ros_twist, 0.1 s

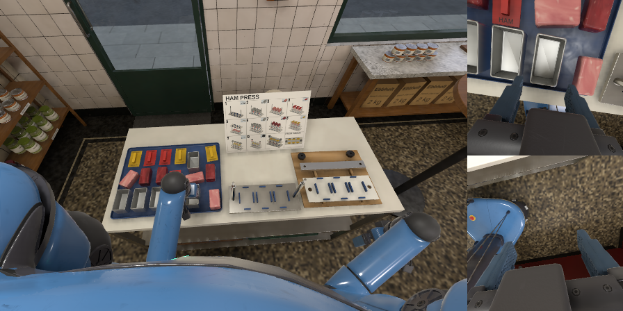R 317 -444 982, 0 0 -100, 23 -97 0, 94. L 359 247 979, 20 5 -98, 26 -97 0, 65. Base. Camera 99 13 1744, 54 10 -84, 19 -98 0

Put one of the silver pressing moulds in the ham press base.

right_twist: {linear: {x: 0.000, y: 0.000, z: 0.000}, angular: {x: 0.00, y: 0.00, z: 0.00}}
right_gripper: {position: 0.094}
left_twist: {linear: {x: 0.033, y: 0.003, z: -0.060}, angular: {x: 0.00, y: 0.00, z: 0.00}}
left_gripper: {position: 0.065}
cmd_vel: {linear: {x: 0.000, y: 0.000}, angular: {z: 0.00}}
